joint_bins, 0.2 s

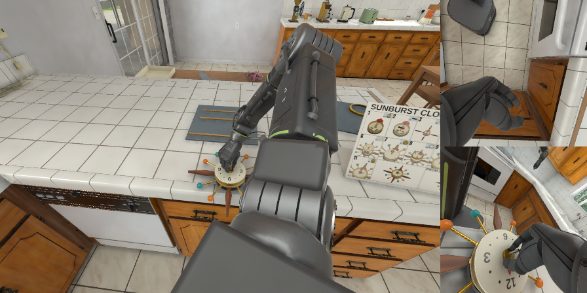R joints -18 114 -46 95 0 51 40, 272 -493 66, 0 0 -100, 26 97 0, 8, tips 13 24 104, 13 54 105, 5 36 60, -9 34 53, -18 33 48. L joints 11 98 -30 83 73 -62 -110, 382 714 170, 28 85 -44, 16 41 90, 21, tips 10 -18 104, 17 -47 105, 0 -56 107, -8 -34 51, -18 -31 46. Torso joints 849. Base. Head -62 43. Camera 91 -73 605, 35 -64 -68, -88 -47 0

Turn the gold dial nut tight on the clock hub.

128 128 127 128 129 128 128 0 128 128 128 128 128 128 128 128 127 128 128 127 129 128 127 128 128 128 128 128 128 128 66 128 128 128 128 128 128 128 128 128 128 128 128 128 128 128 128 128 128 128 128 128
